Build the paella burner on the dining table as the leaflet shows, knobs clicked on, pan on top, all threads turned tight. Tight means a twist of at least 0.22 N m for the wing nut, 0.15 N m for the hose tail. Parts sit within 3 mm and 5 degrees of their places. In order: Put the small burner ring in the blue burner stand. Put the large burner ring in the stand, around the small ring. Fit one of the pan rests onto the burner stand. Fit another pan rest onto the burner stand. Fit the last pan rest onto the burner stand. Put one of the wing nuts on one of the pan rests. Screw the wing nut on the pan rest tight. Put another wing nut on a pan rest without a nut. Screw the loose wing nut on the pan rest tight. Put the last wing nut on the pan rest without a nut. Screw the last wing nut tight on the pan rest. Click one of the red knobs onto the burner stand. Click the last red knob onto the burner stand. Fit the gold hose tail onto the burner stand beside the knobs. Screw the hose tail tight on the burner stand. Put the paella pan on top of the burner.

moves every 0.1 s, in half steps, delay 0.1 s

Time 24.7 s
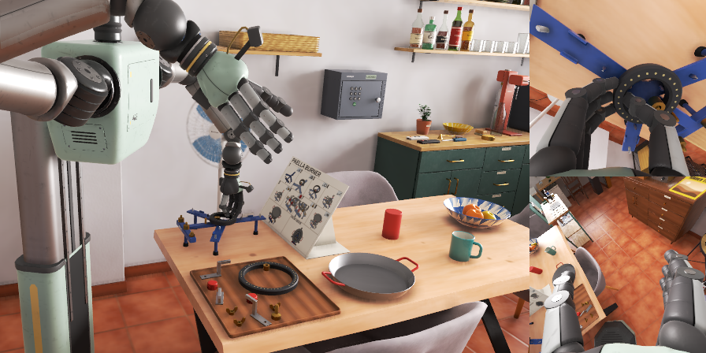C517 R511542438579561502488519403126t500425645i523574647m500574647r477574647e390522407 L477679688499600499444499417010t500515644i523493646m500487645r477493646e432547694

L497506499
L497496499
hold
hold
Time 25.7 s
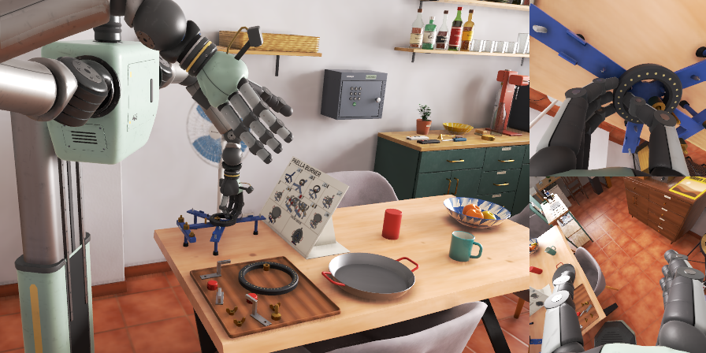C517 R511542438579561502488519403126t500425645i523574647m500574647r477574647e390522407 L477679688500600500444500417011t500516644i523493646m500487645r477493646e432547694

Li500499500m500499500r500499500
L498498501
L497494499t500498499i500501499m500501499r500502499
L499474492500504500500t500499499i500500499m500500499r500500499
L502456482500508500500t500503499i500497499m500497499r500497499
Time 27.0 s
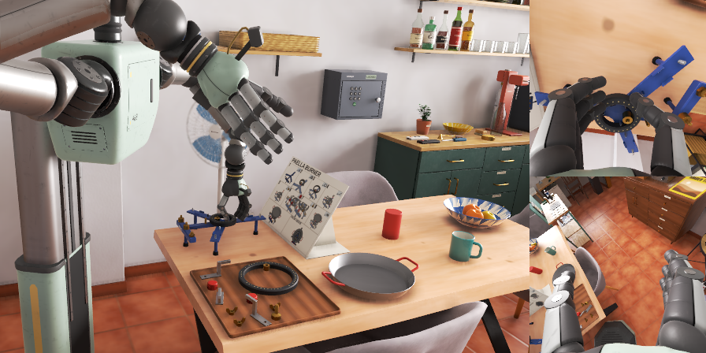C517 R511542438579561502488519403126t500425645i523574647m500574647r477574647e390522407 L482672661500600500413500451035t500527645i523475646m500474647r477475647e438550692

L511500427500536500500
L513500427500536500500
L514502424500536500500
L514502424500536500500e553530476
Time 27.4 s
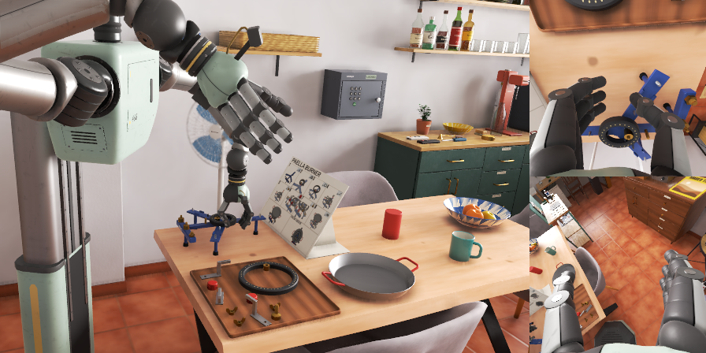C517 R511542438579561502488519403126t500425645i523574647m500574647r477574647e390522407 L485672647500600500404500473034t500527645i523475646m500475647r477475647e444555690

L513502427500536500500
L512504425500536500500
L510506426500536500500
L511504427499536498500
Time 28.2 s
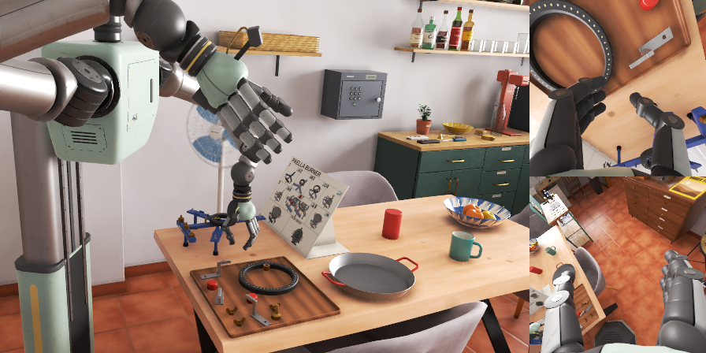C517 R511542438579561502488519403126t500425645i523574647m500574647r477574647e390522407 L491675614500600500404500528034t500527645i523475646m500475647r477475647e466569675

L511522434500536500500
L508530443500540500500
L504520466500564500500
L500506489500590500500
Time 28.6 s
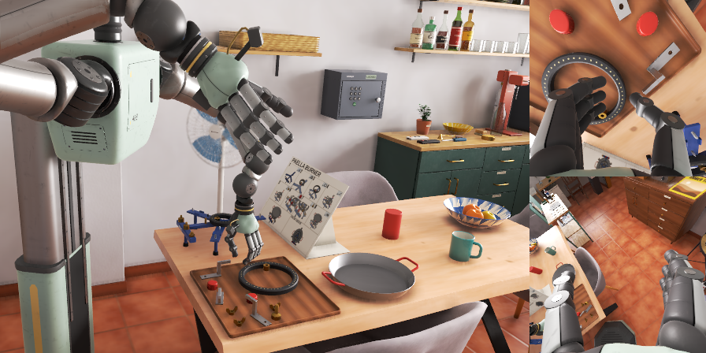C517 R511542437579561502488519403126t500425645i523574647m500574647r477574647e390522407 L494680599500600501420500560034t500527645i523475646m500475647r477475647e477576662

L498500501500600500500e514482497
L497498503500602500500
L499498503500604500500
L499498503500606500500
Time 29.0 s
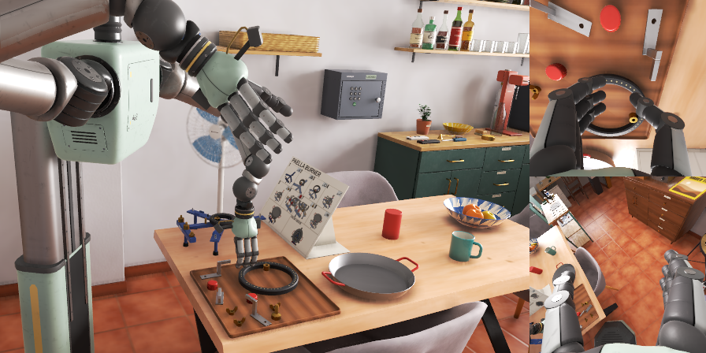C517 R511542437579561502488519403126t500425645i523574647m500574647r477574647e390522407 L494681598500600500473500596034t500527645i523475646m500475647r477475647e479573662

L500498500502602499500e515484494
L498500501502604499500
L498500501500606500500
L498498501500606500500e514482492
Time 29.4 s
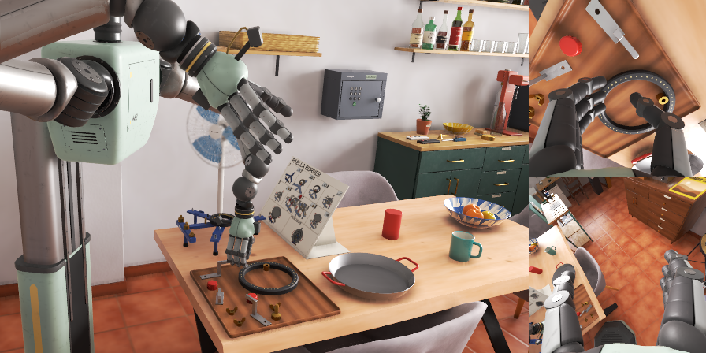C517 R511542437579561502488519403126t500425645i523574647m500574647r477574647e390522407 L494681598501600501549499587034t500527645i523475646m500475647r477475647e482570661

L499498503502604499500
L498498501502598499500
L498500501500560500500
L498500501500520500500
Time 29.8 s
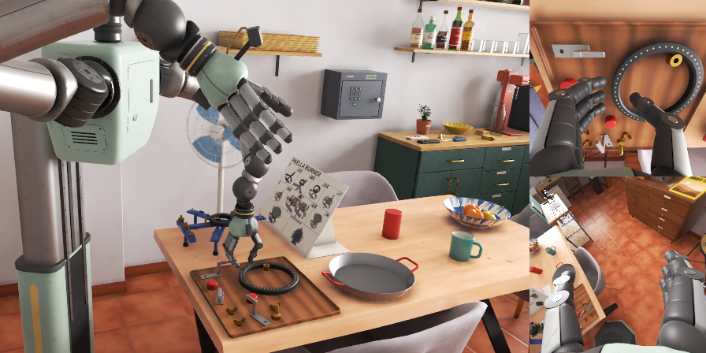C517 R511542437579561502488519403126t500425645i523574647m500574647r477574647e390523407 L494681598501600500597499523034t500527645i523475646m500475647r477475647e484567659

hold
hold
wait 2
L497500503
hold
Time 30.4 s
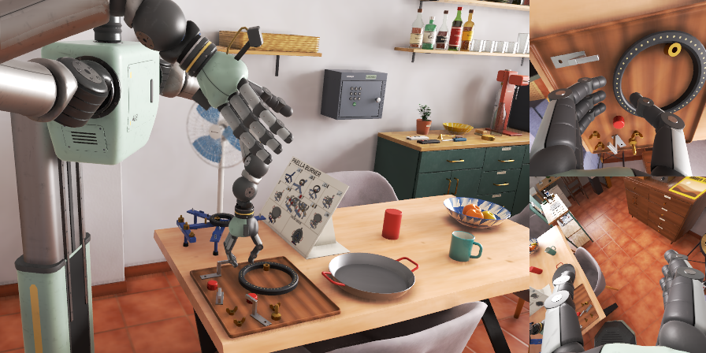C517 R511542437579561502488519403126t500425645i523574647m500574647r477574647e390523407 L494681598501600500598499519034t500527645i523475646m500475647r477475647e484567659

hold
hold
L498522501
L497546499501500502500
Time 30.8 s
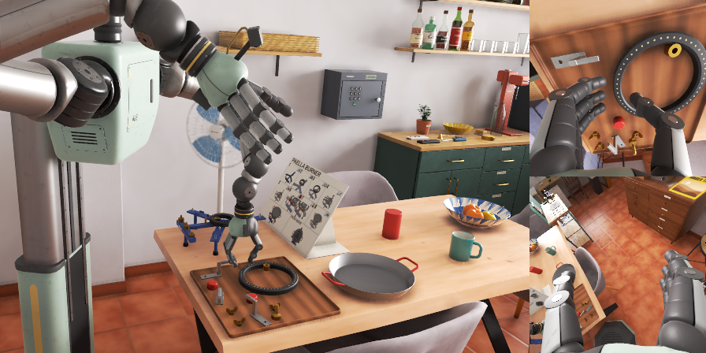C517 R511542437579561502488519403126t500425645i523574647m500574647r477574647e390523407 L494681598501600500598499519034t500527645i523475646m500475647r477475647e484567659

L497552499
L499544498e504520481
L498536501e503514486
L498526501498498501500t500499500i500501500m500502500r500502500
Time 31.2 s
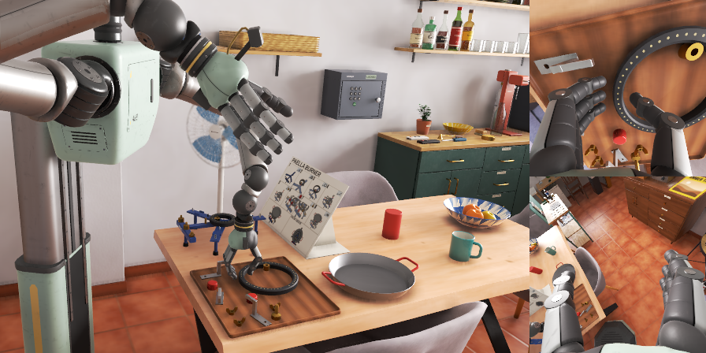C517 R511542437579561502488519403126t500425645i523574647m500574647r477574647e390522407 L493692598499600501598500519034t500527645i523475646m500475647r477475647e485572656

L497516503t500496500i500505500m500505500r500505500
L498506501m500505500r500505500
Lt500496500i500505500m500505500r500505500
Lt500496500i500505500m500505500r500505500
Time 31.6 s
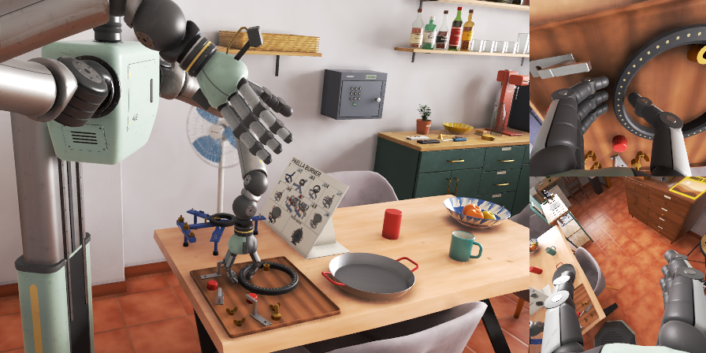C517 R511542437579561502488519403126t500425645i523574647m500574647r477574647e390522407 L493695598499600500598501520027t500524645i523479646m500479647r477479647e485574654

Lt500496500i500505500m500505500r500505500
Lt500496500i500505500m500505500r500505500
Lt500496500i500505500m500505500r500505500
Lt500496500i500505500m500505500r500505500
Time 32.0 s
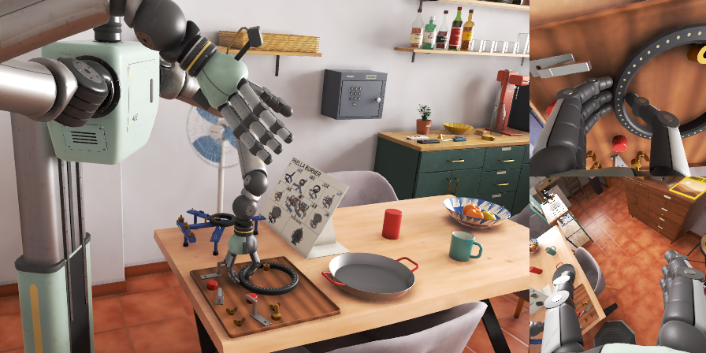C517 R511542437579561502488519403126t500425645i523574647m500574647r477574647e390522407 L493695598499600500598501520017t500520645i523484647m500484647r477485647e485574654

Lt500496500i500505500m500505500r500506500
Lt500501500i500505500m500501500r500506500
Li500505500r500501499
Lt500493498i500503499m500505498r500504498
Lt500477490i500509495m500513495r500511495
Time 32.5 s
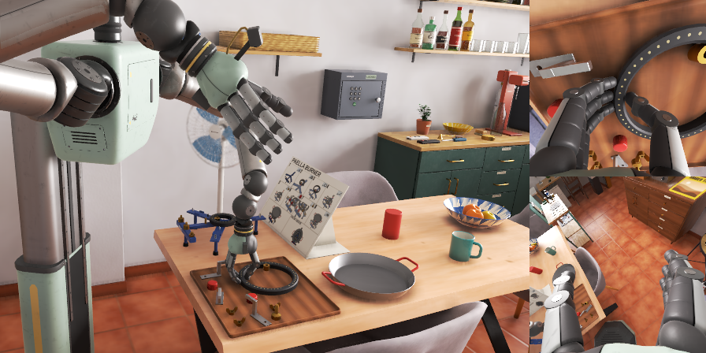C517 R511542437579561502488519403126t500425645i523574647m500574647r477574647e390522407 L493695598499600500598501520014t500519645i523490647m500487647r477489647e485574654

Lt500465480i500517491m500520491r500519491
Lt500463476i500520489m500522489r500522489
Lt500464477i500520490m500523489
L499496503501500497500
L496482501504500483500t500465478
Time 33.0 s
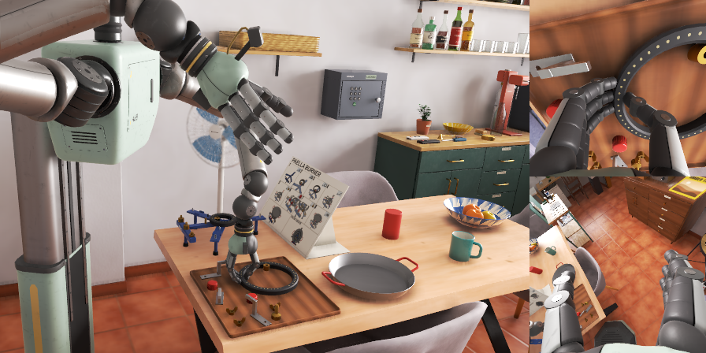C517 R511542437579561502488519403126t500425645i523574647m500574647r477574647e390522407 L493695598499600500598501520010t500516644i523490646m500488647r477490646e485574654

L496464500506500470500
L494454500507496467500
L497452503505488473500t500463477i500518492m500521491r500519491
L497450508501478485500t500462475i500516493m500519492
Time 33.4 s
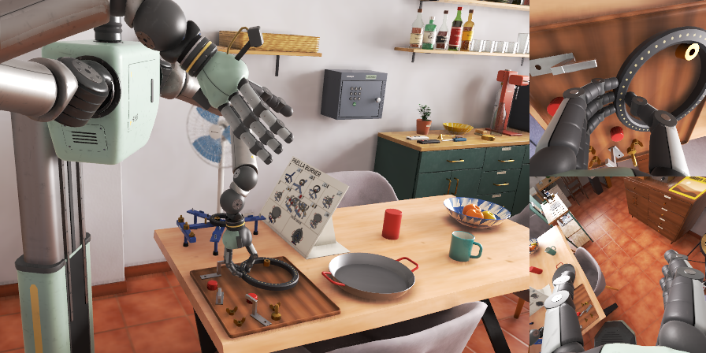C517 R511542437579561502488519403126t500425645i523574647m500574647r477574647e390522407 L493688598517598504596482522011t500518645i523492645m500489645r477492645e483573657

L498450516499468496500
L497452525496462501500
L493456533496462501500
L491462538497462503500
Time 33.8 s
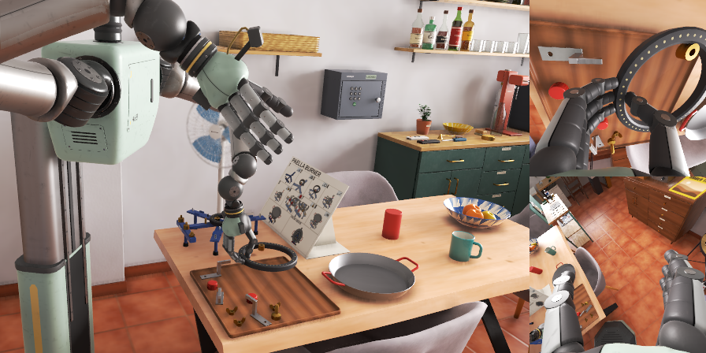C517 R511542437579561502488519403126t500425645i523574647m500574647r477574647e390522407 L492677603516598507586482548011t500518645i523492645m500489645r477492645e480568663

L490468542499462503500e486478525
L491472544500462500500e484478525
L491478544500464500500e481480524
L493480548501462502500
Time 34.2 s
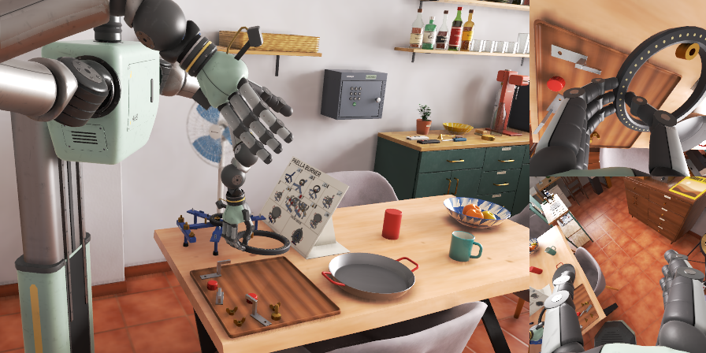C517 R511542438579561502488519403126t500425645i523574647m500574647r477574647e390522407 L491672612511599509570486570011t500518645i523492645m500489645r477492645e476564670

L491482549501462502500
L489484549501462502500
L489484549503462501500
L489486549504462500500
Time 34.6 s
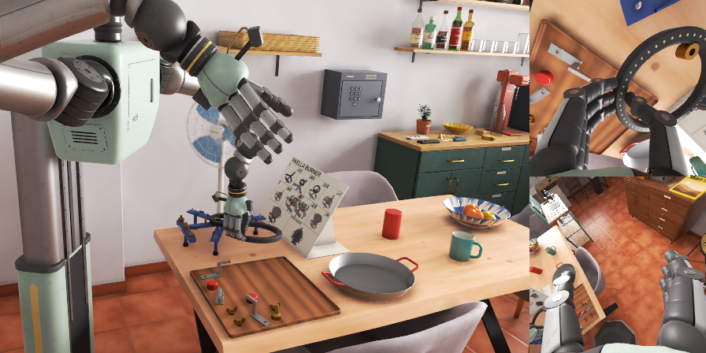C517 R511542438579561502488519403126t500425645i523574647m500574647r477574647e390522407 L489669621506599511550488586011t500518645i523492645m500489645r477492645e471561675

L491488549504462500500t500461474m500518492r500517492
L491492549504462500500
L491492550506462500500
L490492551506462500500
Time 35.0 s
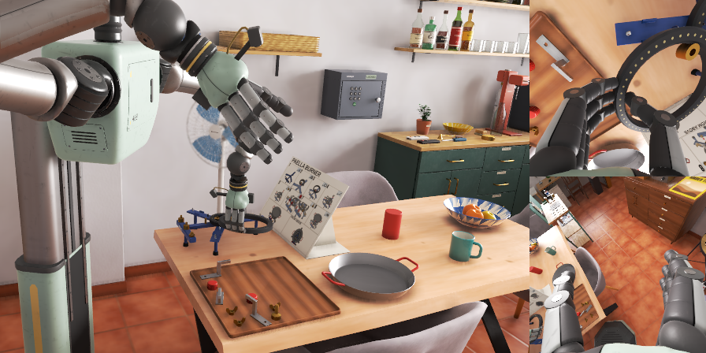C517 R511542438579561502488519403126t500425645i523574647m500574647r477574647e390522407 L487668632501599513523487596011t500518645i523492645m500489645r477492645e464558680

L489494549506462500500
L489496549509462501500
L491496550509462501500
L491498549508464499500
